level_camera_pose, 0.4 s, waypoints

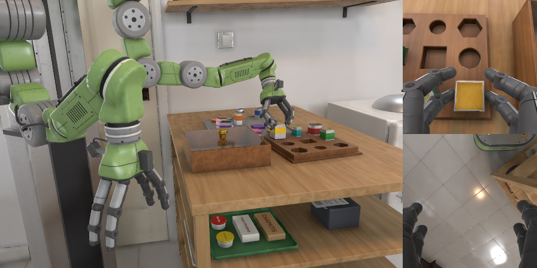R -137 299 520, 0 100 0, 49 0 87, 126, tips 18 -74 147, 18 74 147, -18 74 147, -18 -74 147. L 274 293 1147, 12 82 -56, -98 0 -22, 38, tips 18 27 147, 18 -27 146, -18 -28 147, -18 28 147. Base. Camera 1226, -1 27 96, 100 4 0
R466575380500600500549500587126t500500500i500500500m500500500r500500500 L569573537512582444402500478038t500500500i500500500m500500500r500500500 B500500500

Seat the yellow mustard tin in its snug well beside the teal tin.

R466575380500600500550500587126 L569576537513582444402500478050t500508500i500491500m500498499r500502499
